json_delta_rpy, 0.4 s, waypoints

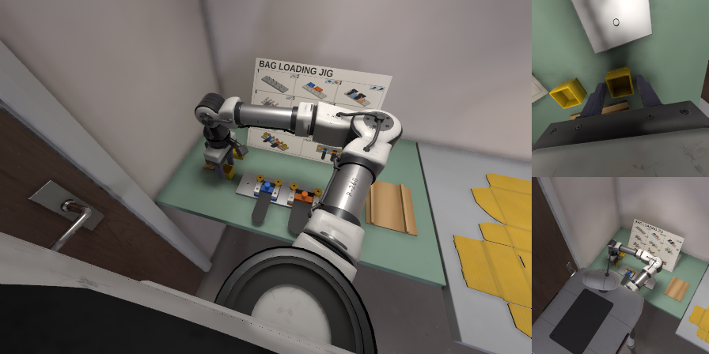R 601 262 857, -1 0 -100, -100 9 1, 54. Base. Camera 241 20 1370, 57 16 -81, 27 -96 0

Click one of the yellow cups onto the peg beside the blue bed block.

{"arm": {"position": {"x": 0.2, "y": 0.4, "z": -12.8}, "rotation": {"roll": 0.3, "pitch": 0.3, "yaw": 0.7}}, "base": {"forward": 0.1, "left": 0.5, "turn_left": 0.0}}
